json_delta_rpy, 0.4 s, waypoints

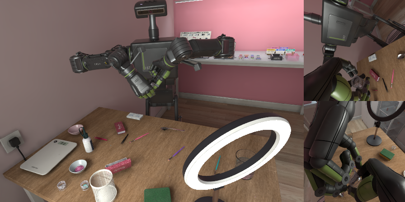R 444 14 276, -55 30 -78, 77 54 -34, 2, tips 18 31 123, 17 49 124, 6 46 61, -10 43 56, -22 42 51. L 449 27 325, 7 -56 -82, 99 17 -3, 41, tips 14 -19 124, 23 -75 125, 6 -75 125, -10 -40 66, -21 -39 60. Base. Camera 1202 111 621, -89 -12 -45, -10 99 -8

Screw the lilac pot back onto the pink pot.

{"right": {"position": {"x": 0.1, "y": 0.1, "z": 0.5}, "rotation": {"roll": -0.2, "pitch": -0.4, "yaw": -0.1}, "grip": 0.00, "thumb": {"thumb_x": 1.3, "thumb_y": 24.2, "thumb_z": -8.2}, "index": {"index_x": 4.0, "index_y": -21.4, "index_z": -10.9}, "middle": {"middle_x": 0.1, "middle_y": -0.8, "middle_z": 1.8}, "ring": {"ring_x": 0.7, "ring_y": 0.1, "ring_z": 1.3}, "little": {"little_x": 0.2, "little_y": -0.1, "little_z": 0.8}}, "left": {"position": {"x": -1.4, "y": 1.7, "z": -1.0}, "rotation": {"roll": 2.8, "pitch": 20.8, "yaw": 31.0}, "grip": 0.44, "thumb": {"thumb_x": 1.2, "thumb_y": 0.4, "thumb_z": 0.0}, "index": {"index_x": 0.0, "index_y": -0.9, "index_z": -0.1}, "middle": {"middle_x": 0.0, "middle_y": -0.5, "middle_z": 0.0}, "ring": {"ring_x": -0.1, "ring_y": 0.0, "ring_z": -0.4}, "little": {"little_x": 0.2, "little_y": 0.0, "little_z": 0.1}}, "base": {"forward": 0.1, "left": 0.0, "turn_left": 0.0}}
